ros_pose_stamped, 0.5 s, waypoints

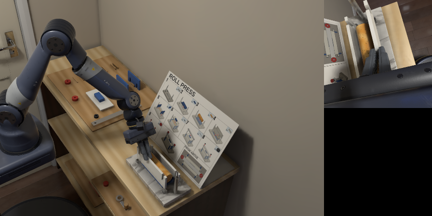R 404 -387 116, -2 -58 -82, -100 5 -1, 7. Base. Camera -165 -1126 1122, 50 59 -63, 78 -62 4
pose: {position: {x: 0.4042, y: -0.3875, z: 0.1158}, orientation: {x: 0.658, y: -0.690, z: 0.211, w: 0.216}}
gripper: {position: 0.0071}
base: {forward: 0.0000, left: 0.0000, turn_left: 0.000}

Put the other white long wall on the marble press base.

pose: {position: {x: 0.4034, y: -0.3874, z: 0.1042}, orientation: {x: 0.658, y: -0.690, z: 0.211, w: 0.217}}
gripper: {position: 0.0002}
